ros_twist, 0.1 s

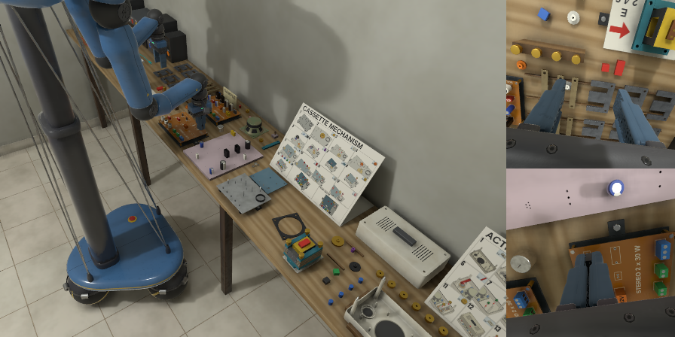R 427 -61 54, 0 -1 -100, -100 -2 0, 7. L 446 370 180, 0 0 -100, 0 100 0, 60. Base. Camera -253 -1360 1068, 46 60 -65, 82 -58 4

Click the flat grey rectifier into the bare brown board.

right_twist: {linear: {x: 0.012, y: 0.029, z: -0.037}, angular: {x: 0.00, y: 0.00, z: 0.00}}
right_gripper: {position: 0.000}
left_twist: {linear: {x: 0.000, y: 0.000, z: 0.000}, angular: {x: 0.00, y: 0.00, z: 0.00}}
left_gripper: {position: 0.060}
cmd_vel: {linear: {x: 0.000, y: 0.000}, angular: {z: 0.00}}
